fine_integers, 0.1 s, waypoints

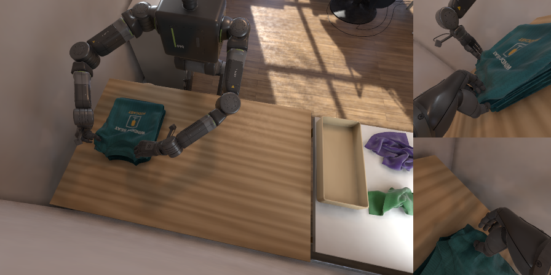R 575 -372 97, -5 21 -98, 21 -95 -22, 32, tips 15 23 124, 21 70 125, 4 71 125, -13 72 121, -28 74 110. L 567 -99 91, 5 -31 -95, -6 95 -31, 30, tips 15 -24 124, 21 -70 125, 4 -69 125, -13 -69 122, -27 -72 109. Base. Camera 840 287 1070, -39 -11 -92, -24 97 -1
57497,-37233,9748,-29071,-3166,364,3225,1519,2331,12396,2130,7041,12544,406,7072,12509,-1293,7168,12125,-2770,7362,10962,56666,-9876,9113,-1051,30612,-4848,3014,1463,-2434,12450,2086,-6954,12510,423,-6941,12499,-1302,-6941,12197,-2729,-7154,10910,0,0,0

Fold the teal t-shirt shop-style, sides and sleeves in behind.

57488,-37140,9161,-29106,-3237,364,3163,1532,2312,12398,2128,7047,12542,408,7078,12506,-1290,7174,12122,-2764,7381,10962,56664,-9941,8552,-1054,30618,-4758,2996,1479,-2382,12450,2084,-6959,12508,426,-6947,12495,-1300,-6947,12194,-2726,-7171,10911,-66,17,-4
